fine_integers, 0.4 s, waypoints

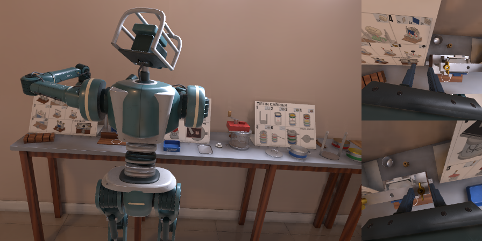R 500 119 188, 29 1 -96, 1 -100 0, 40. L 498 379 235, 34 -5 -94, -18 -98 -1, 30. Base. Camera -962 -107 690, 94 -5 -35, -2 -100 8
49953,11935,18798,-31021,-143,-4672,3995,49754,37863,23534,30577,-2758,5454,3044,0,0,0

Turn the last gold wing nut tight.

49983,12020,18990,-31151,-136,-3502,3995,49784,37855,23521,30571,-2756,5450,3044,1,4,1
